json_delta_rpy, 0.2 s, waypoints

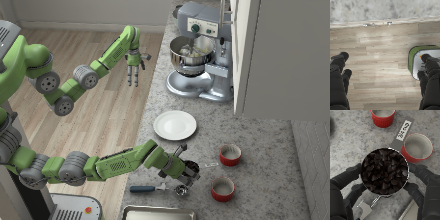R 738 -139 102, 44 40 -81, 71 -71 3, 72, tips 19 -44 146, 18 44 146, -18 35 146, -18 -37 146. L 417 550 32, 3 1 -100, -9 -100 -2, 126, tips 18 74 147, 18 -74 147, -18 -74 147, -18 74 147. Camera 793 -962 1136, -11 74 -66, 99 12 -3

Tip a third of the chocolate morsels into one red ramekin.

{"right": {"position": {"x": 25.1, "y": -15.5, "z": 2.4}, "rotation": {"roll": -2.2, "pitch": -0.7, "yaw": -8.6}, "grip": 0.45, "thumb": {"thumb_x": -0.3, "thumb_y": 39.4, "thumb_z": -10.7}, "index": {"index_x": 0.0, "index_y": -53.3, "index_z": -19.4}, "middle": {"middle_x": 0.0, "middle_y": -50.5, "middle_z": -23.0}, "ring": {"ring_x": 0.0, "ring_y": 51.4, "ring_z": -22.9}}, "left": {"position": {"x": -0.3, "y": 0.1, "z": 0.1}}}
